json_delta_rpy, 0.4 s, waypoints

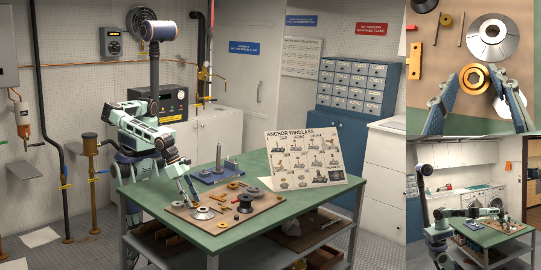R 682 -192 898, 47 19 -86, 39 -92 0, 57. Base. Camera 1873 -1194 1640, -72 64 -28, 66 75 3

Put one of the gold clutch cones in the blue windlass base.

{"arm": {"position": {"x": -6.1, "y": 14.0, "z": 31.5}, "grip": 0.34}}
